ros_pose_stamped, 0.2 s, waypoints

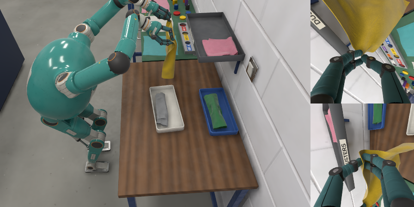R 602 -23 323, 82 -1 -58, -58 0 -82, 0, tips 0 -6 143, 12 8 145, -12 7 145. L 605 196 326, 82 -1 -58, -43 65 -62, 0, tips 0 6 144, 12 -7 146, -12 -4 145. Base. Camera 451 -1133 1045, 4 68 -74, 100 -6 -1
right_pose: {position: {x: 0.6015, y: -0.0226, z: 0.3227}, orientation: {x: -0.626, y: 0.629, z: -0.327, w: 0.324}}
right_gripper: {position: 0.0000}
right_thumb: {thumb_x: 0.0000, thumb_y: -0.0056, thumb_z: 0.1430}
right_index: {index_x: 0.0115, index_y: 0.0076, index_z: 0.1450}
right_middle: {middle_x: -0.0115, middle_y: 0.0074, middle_z: 0.1448}
left_pose: {position: {x: 0.6053, y: 0.1961, z: 0.3256}, orientation: {x: -0.368, y: 0.808, z: -0.196, w: 0.416}}
left_gripper: {position: 0.0000}
left_thumb: {thumb_x: 0.0000, thumb_y: 0.0057, thumb_z: 0.1436}
left_index: {index_x: 0.0115, index_y: -0.0071, index_z: 0.1460}
left_middle: {middle_x: -0.0115, middle_y: -0.0041, middle_z: 0.1448}
base: {forward: 0.0000, left: 0.0000, turn_left: 0.000}

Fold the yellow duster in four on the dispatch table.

right_pose: {position: {x: 0.6104, y: -0.0230, z: 0.3187}, orientation: {x: -0.672, y: 0.622, z: -0.282, w: 0.287}}
right_thumb: {thumb_x: 0.0000, thumb_y: -0.0041, thumb_z: 0.1419}
right_index: {index_x: 0.0115, index_y: 0.0051, index_z: 0.1441}
right_middle: {middle_x: -0.0115, middle_y: 0.0052, middle_z: 0.1439}
left_pose: {position: {x: 0.6133, y: 0.1966, z: 0.3220}, orientation: {x: -0.380, y: 0.807, z: -0.196, w: 0.407}}
left_thumb: {thumb_x: 0.0000, thumb_y: 0.0025, thumb_z: 0.1425}
left_index: {index_x: 0.0115, index_y: -0.0027, index_z: 0.1444}
left_middle: {middle_x: -0.0115, middle_y: -0.0022, middle_z: 0.1440}
base: {forward: 0.0010, left: -0.0010, turn_left: 0.000}
